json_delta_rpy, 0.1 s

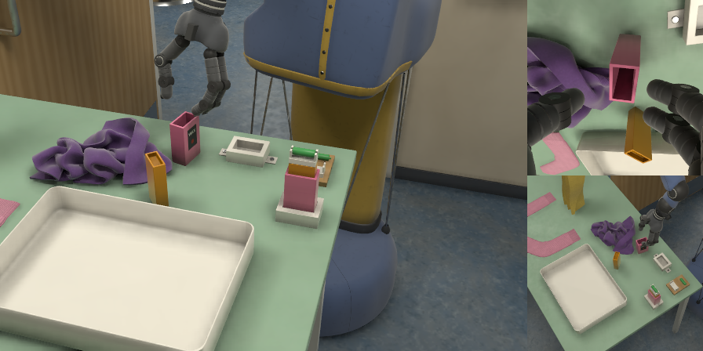R 565 -78 140, 34 -12 -93, 2 99 -12, 60, tips 0 -42 176, 15 41 178, -15 41 178. Camera 1507 603 803, -71 -38 -60, -48 88 2

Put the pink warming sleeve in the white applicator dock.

{"arm": {"position": {"x": 0.8, "y": 1.3, "z": -6.0}, "rotation": {"roll": 0.1, "pitch": 0.1, "yaw": 0.5}, "grip": 0.35, "thumb": {"thumb_x": 0.0, "thumb_y": 3.0, "thumb_z": 0.0}, "index": {"index_x": 0.0, "index_y": -3.0, "index_z": 0.0}, "middle": {"middle_x": 0.0, "middle_y": -3.0, "middle_z": 0.0}}}
